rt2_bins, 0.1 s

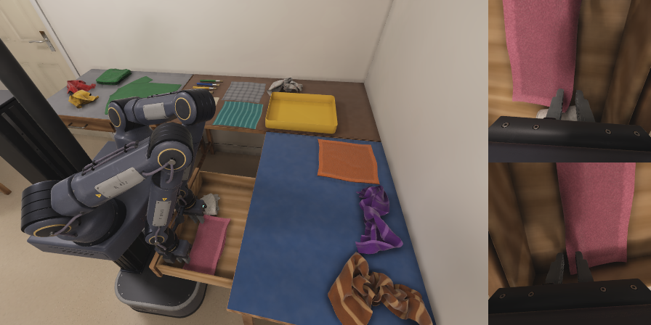R 285 -148 729, 15 -1 -99, 99 -7 15, 19. L 296 18 729, 15 -1 -99, -99 7 -15, 20. Base. Camera 592 -444 1589, -13 68 -72, 99 13 -5

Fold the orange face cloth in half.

0 126 128 132 128 128 128 203 126 128 132 128 129 128 202 128 128 128
